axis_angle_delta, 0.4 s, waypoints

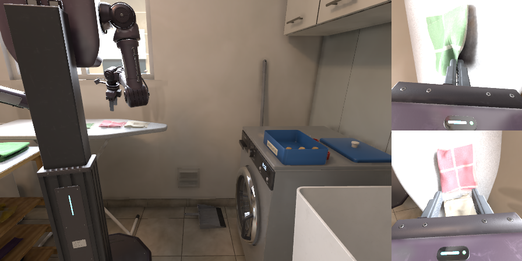R 445 -100 170, 38 11 -92, 91 -22 35, 57. L 476 153 55, 66 -13 -74, -72 15 -67, 2. Base. Camera -887 -279 407, 93 -23 -30, -24 -97 0

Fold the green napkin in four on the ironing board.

right position: -0.1 0.0 0.1
left position: -2.5 0.3 0.6; rotation: -0.02 -0.15 0.99 10.0; gripper: 0.0
base: 0.0 0.0 0.0
